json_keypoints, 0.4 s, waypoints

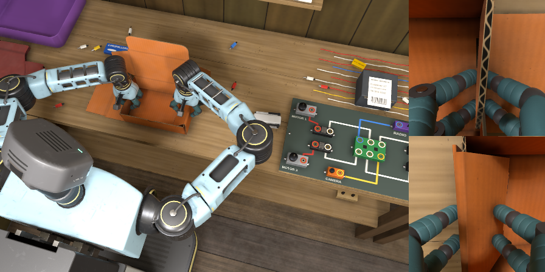R 492 -118 57, 0 8 -100, -2 100 8, 32, tips 19 -23 131, 19 24 131, -19 25 131, -19 -24 131. L 487 97 17, 3 0 -100, 0 100 0, 0, tips 18 8 130, 19 -6 129, -19 -1 128, -19 13 130. Base. Camera -65 -378 1181, 38 14 -91, 26 -96 -4
{"right": {"points": [492.7, -127.5, 176.9, 492.9, -143.7, 55.2, 491.7, -92.2, 59.3], "thumb": [18.5, -23.4, 130.9], "index": [18.6, 24.5, 131.0], "middle": [-18.6, 24.6, 131.5], "ring": [-18.6, -23.5, 131.3]}, "left": {"points": [483.8, 97.6, 136.7, 487.5, 107.3, 16.8, 487.5, 87.3, 16.8], "thumb": [17.9, 8.0, 129.8], "index": [18.6, -5.6, 129.4], "middle": [-18.6, -1.2, 128.4], "ring": [-18.6, 13.2, 129.6]}, "base": [0.0, 0.0, 0.000]}

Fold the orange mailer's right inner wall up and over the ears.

{"right": {"points": [492.6, -115.8, 159.4, 493.3, -141.7, 39.5, 492.2, -90.5, 39.4], "thumb": [18.5, -23.7, 131.0], "index": [18.6, 23.5, 131.0], "middle": [-18.6, 24.0, 131.6], "ring": [-18.6, -22.9, 131.0]}, "left": {"points": [482.9, 98.1, 129.2, 486.8, 108.3, 9.2, 486.8, 87.8, 9.2], "thumb": [18.5, -0.7, 127.0], "index": [18.6, 6.7, 124.3], "middle": [-18.6, 6.4, 124.5], "ring": [-18.6, 2.6, 125.1]}}
